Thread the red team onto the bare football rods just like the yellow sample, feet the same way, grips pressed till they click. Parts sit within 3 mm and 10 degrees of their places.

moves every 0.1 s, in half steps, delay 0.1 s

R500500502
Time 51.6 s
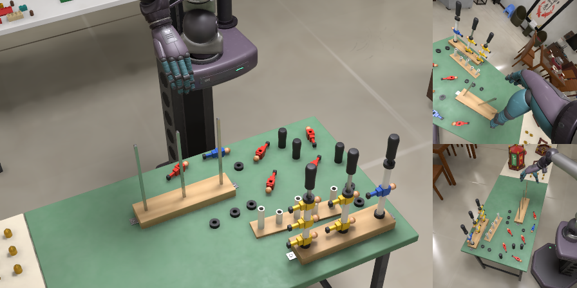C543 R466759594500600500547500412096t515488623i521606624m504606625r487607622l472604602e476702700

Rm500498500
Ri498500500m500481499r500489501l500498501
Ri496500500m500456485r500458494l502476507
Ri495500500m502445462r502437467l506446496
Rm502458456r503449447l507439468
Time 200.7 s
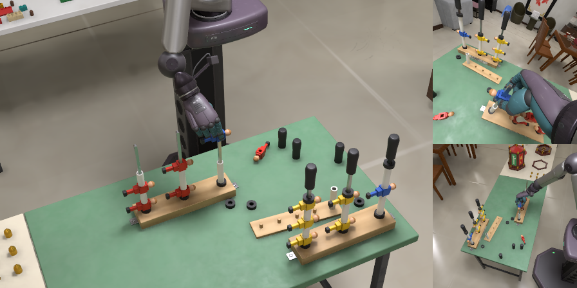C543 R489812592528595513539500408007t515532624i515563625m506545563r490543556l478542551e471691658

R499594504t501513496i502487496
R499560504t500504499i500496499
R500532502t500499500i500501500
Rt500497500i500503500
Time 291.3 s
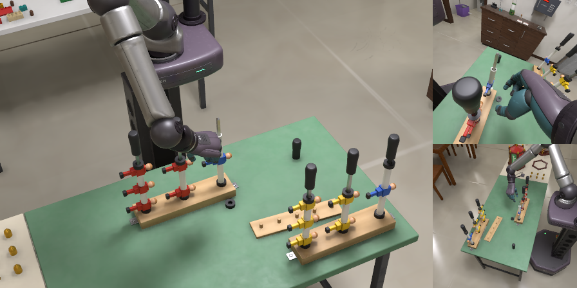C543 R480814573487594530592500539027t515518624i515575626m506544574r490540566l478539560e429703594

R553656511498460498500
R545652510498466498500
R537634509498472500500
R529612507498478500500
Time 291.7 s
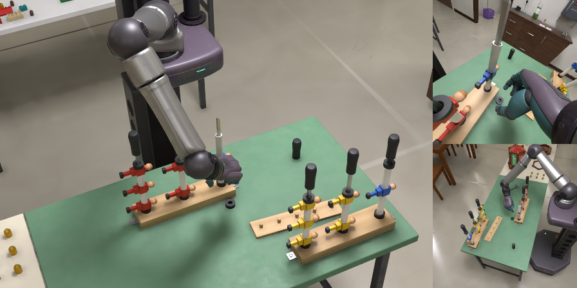C543 R490839574481595526580499561027t515518624i515575626m506544574r490540566l478539560e440723580

R521582506498484500500
R513556504498490500500
R508532503
hold
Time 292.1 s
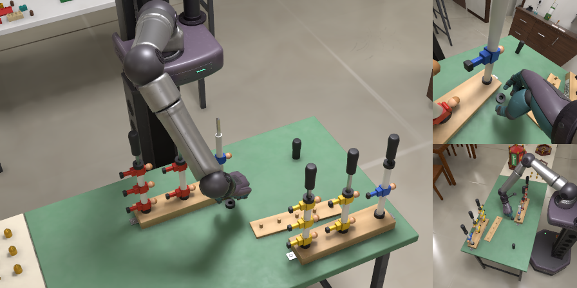C543 R494855575478595523573500569027t515518624i515575626m506544574r490540566l478539560e447736575

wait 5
R498498502
hold
hold
R503502505
R508506510
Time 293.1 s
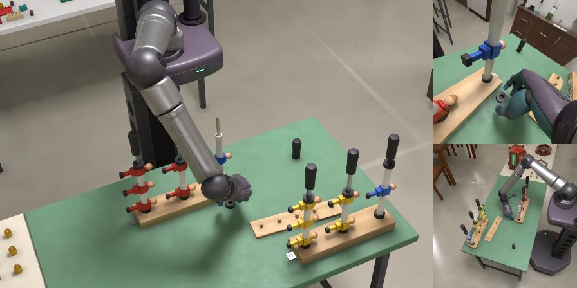C543 R494857575478595523572500569027t515518624i515575626m506544574r490540566l478539560e447738575

R510518510
R510528510t500505500i500495500
R505534505
R501534504t500505500i500494500
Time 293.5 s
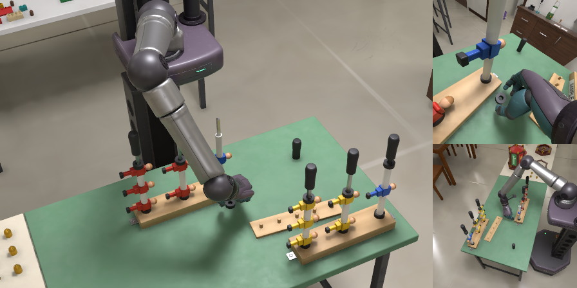C543 R496859576478595523572500569026t515518624i515575626m506544574r490540566l478539560e448740574

R500524502t500504500i500494500
Rt500504500i500494500
Rt500504500i500494500
Rt500504500i500494500
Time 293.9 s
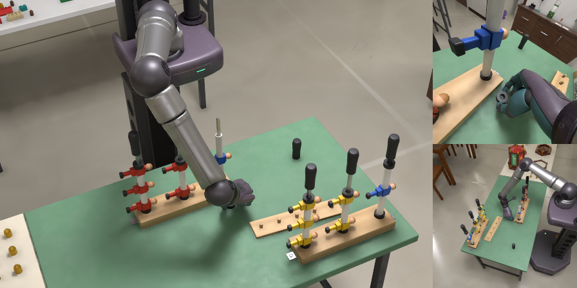C543 R496864577478595523572500569017t515524624i515567626m506544574r490540566l478539560e449744573

Rt500504499i500495498m500500499
Rt500511497i501489496m500500497r500500498l501501498
Rt501517495i502484494r500500497l501501497
Rt501518495m500500497
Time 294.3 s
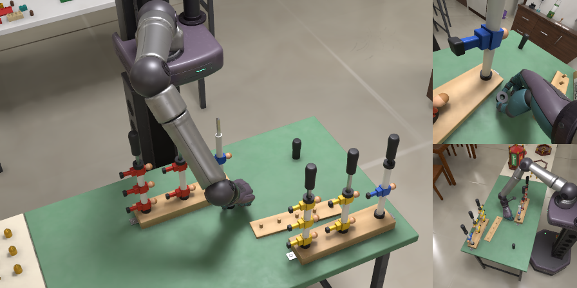C543 R496864577478595523572500569015t515524624i515565625m506544573r490540566l478539559e449744573

Rt501515496i502487496m500500497r500500497l501501497
Rt500509498i501492498m500500497r500500497
R500482502t500507499i501494499m500500497l500500498
R498450502m500500497r500500497l500500498
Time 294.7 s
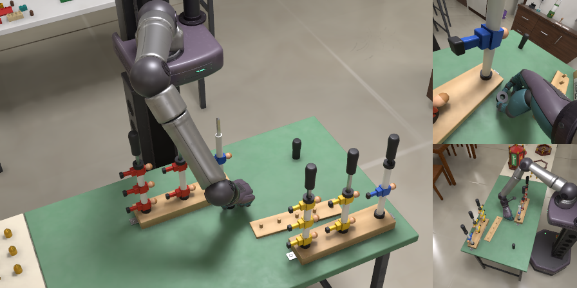C543 R496864577478595523572500569014t515525624i515564625m506544570r490540562l479540555e449744573

R498406502500504500500i501493498m500500497l500500498e487420518
R495368503500512500500m500500497r500501497l500501498e474388530
R493342505500522500500e459366546
R488330508500534500500m500501498l500501499e446356562
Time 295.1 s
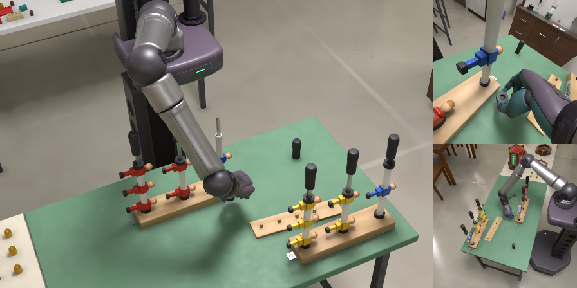C543 R496852577479595523573500568015t515525624i515565625m506544566r490540559l478540553e447733576

R484326511500548500500t501510498i501491498m500501498r500501499l500501499
R479324517500564498500t501512497i501489497
R474330520500580498500t502513497i502488497r500501499
R471338523502592500500t501515496i502486496r500501499l500500499
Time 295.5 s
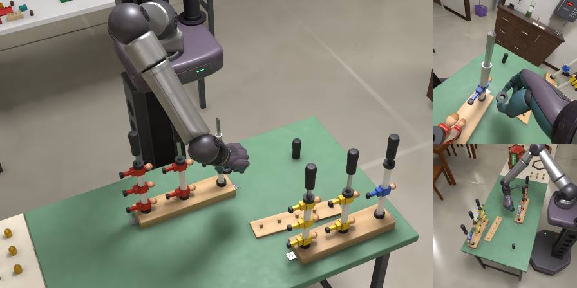C543 R494824578485595526587500549015t515525624i515565625m506545563r490542557l478542552e437710587

R469352525502598500500t502516496i503484495
R469370525502602500500t502517496i503483495
R469392525500602500500
R469416527500602500500
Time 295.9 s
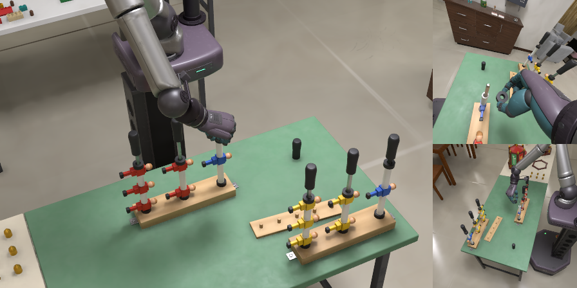C543 R490799582500595530600500498014t515526624i516565625m506545563r490543556l478542551e428687612

R471440525500596500500
R473462524502586498500
R478480519502570498500
R483490513500550500500
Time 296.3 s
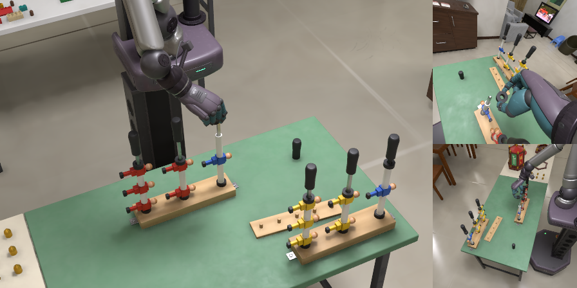C543 R486788585516595526585500447014t515526624i516565625m506545563r490543556l478542551e432674639

R488496508500532500500t502514496i502486496m500500499
Rt501508498i500491498
Rt501507498i500493498
Rm500500501
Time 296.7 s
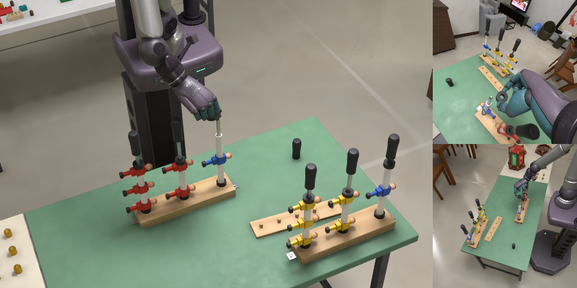C543 R485787587522595522570500429014t515526624i516565626m506545562r490543556l478542551e437671648

hold
Rl501500501
R501500504
R512502514
R522504526
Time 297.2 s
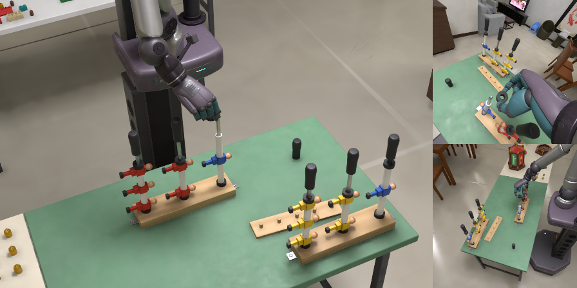C543 R485787587522595522570500428015t515526624i515565625m506545563r490543556l478542551e438671648

R525504529
R522506526
R515510519
R506516511
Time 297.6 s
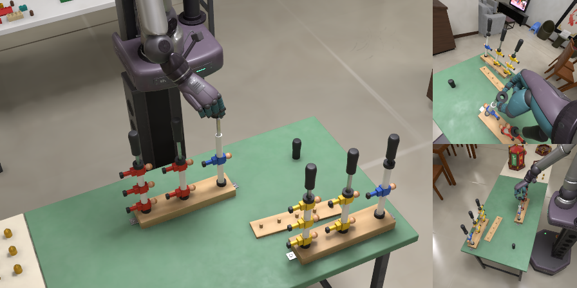C543 R488787591522595522570500428015t515526624i515565625m506545563r490543556l478542552e439671650

R501518504
R500520502
R500522500
R500528500
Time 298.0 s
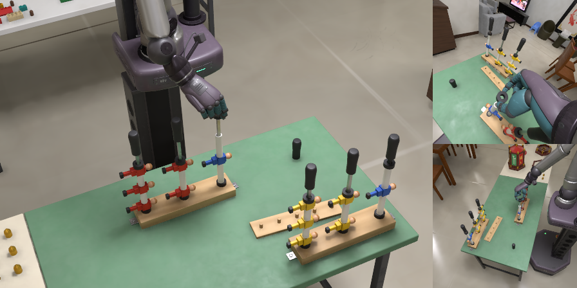C543 R489790592522595522570500428015t515526624i515565625m506545563r490543556l478542552e438671647

R498546500
R498564500
R498572500e419550396
R498568502t501506499i501494499e420556402
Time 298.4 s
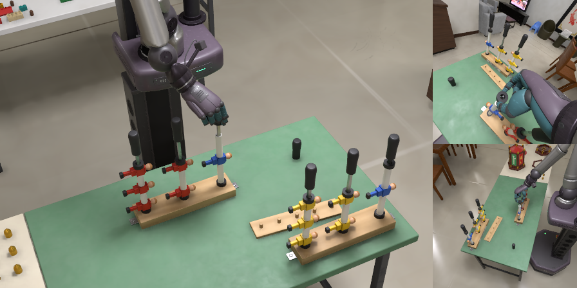C543 R489797592522595522570500428015t515525624i515565625m506545563r490543556l478542552e431675638

R499550504t500502500i500498500
R499530504t500499500i500501500
Rt500497500i500503500
Rt500495500i500505500
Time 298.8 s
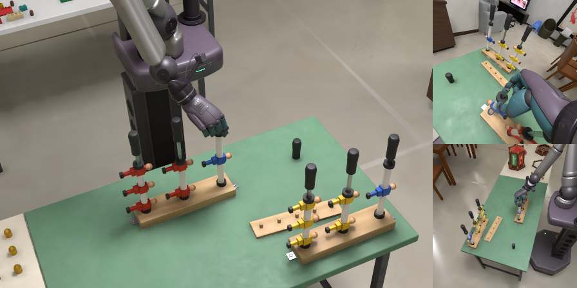C543 R489806592523595522570500428016t515524624i515566626m506545563r490543556l478542552e420682625

Rt500492500i500510500m500499505r500499502l500500502
Rt500496500i500507500m500500506r500498506l500498505
Rt500498500m500500506r500499505l500499503
Rm500500505r500499503l501497504
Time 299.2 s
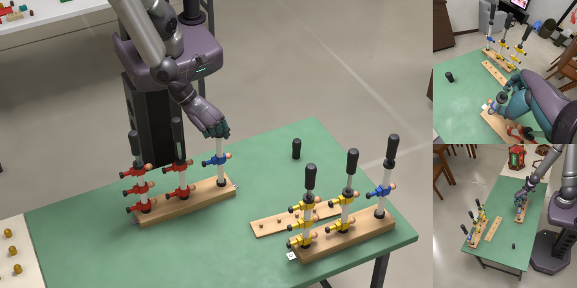C543 R489806592522595522570500428027t515518624i515575626m506544567r490541559l478541554e419683624

R500482500m500499504r500500502l501498503
R500450500m500499504r500500502
R505422505500496500500m500500502r500500502
R522410516500484500500m500500501r500500502l500501501
